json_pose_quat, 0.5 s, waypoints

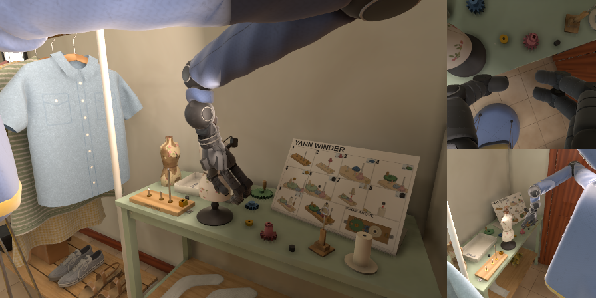R 626 -276 161, 34 -11 -93, -14 -99 7, 38, tips 0 -31 158, 15 29 160, -15 29 160. Base. Camera 130 -736 469, 69 69 -24, 70 -71 -1
{"arm": {"position": [0.626, -0.276, 0.161], "rotation": [0.046, 0.981, -0.066, 0.176], "gripper": 0.038, "thumb": [0.000, -0.031, 0.158], "index": [0.015, 0.029, 0.160], "middle": [-0.015, 0.029, 0.160]}, "base": [0.000, 0.000, 0.000]}

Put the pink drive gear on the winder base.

{"arm": {"position": [0.682, -0.309, 0.118], "rotation": [0.063, 0.924, -0.187, 0.327], "thumb": [0.000, -0.031, 0.159]}, "base": [0.000, 0.000, -0.001]}
